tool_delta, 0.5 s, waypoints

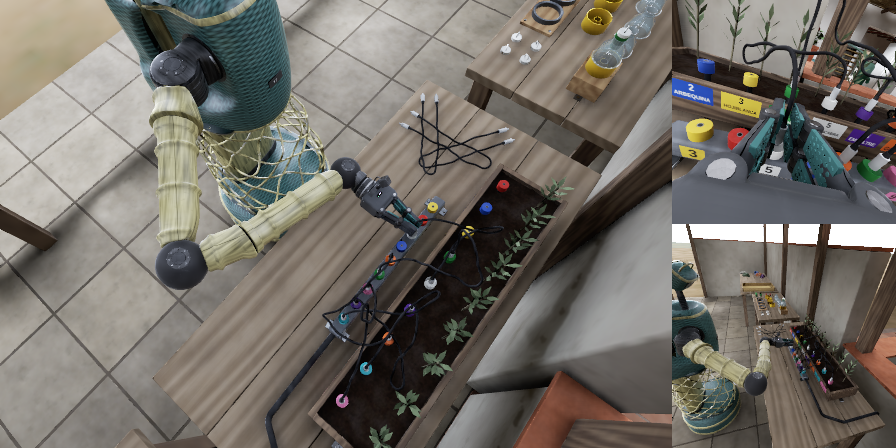R 150 1007 441, 76 17 -63, -64 0 -77, 11. Camera 1100, -5 91 41, 100 5 0

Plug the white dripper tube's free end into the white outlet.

R481500505500495500489
